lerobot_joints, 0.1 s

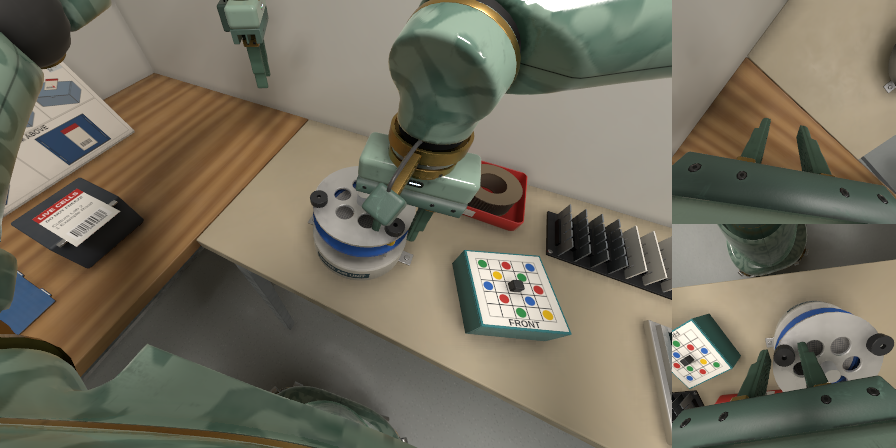R joints 133 13 -103 112 -93 89 -110, 407 0 129, 0 1 -100, 4 100 1, 37. L joints 122 34 -100 55 142 -119 -8, 661 316 167, 1 0 -100, -93 -36 0, 37. Torso joints 188. Base. Head 17 56. Camera 205 21 408, 54 17 -83, 30 -95 0
{"right_j1.pos": 132.9, "right_j2.pos": 13.0, "right_j3.pos": -102.7, "right_j4.pos": 112.3, "right_j5.pos": -93.3, "right_j6.pos": 88.8, "right_j7.pos": -110.4, "right_grip.pos": 34, "left_j1.pos": 121.9, "left_j2.pos": 33.8, "left_j3.pos": -100.3, "left_j4.pos": 55.3, "left_j5.pos": 141.7, "left_j6.pos": -118.7, "left_j7.pos": -8.0, "left_grip.pos": 33, "t1.pos": 188.2, "forward.pos": 0.0, "left.pos": 0.0, "turn_left.pos": 0.0, "pan.pos": 17.3, "tilt.pos": 55.7}

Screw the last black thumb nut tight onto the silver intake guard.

{"right_j1.pos": 133.2, "right_j2.pos": 12.9, "right_j3.pos": -103.1, "right_j4.pos": 112.1, "right_j5.pos": -92.7, "right_j6.pos": 88.6, "right_j7.pos": -140.2, "right_grip.pos": 34, "left_j1.pos": 121.9, "left_j2.pos": 33.9, "left_j3.pos": -100.3, "left_j4.pos": 55.4, "left_j5.pos": 141.8, "left_j6.pos": -118.7, "left_j7.pos": -8.0, "left_grip.pos": 33, "t1.pos": 188.1, "forward.pos": 0.0, "left.pos": 0.1, "turn_left.pos": 0.0, "pan.pos": 17.3, "tilt.pos": 55.7}
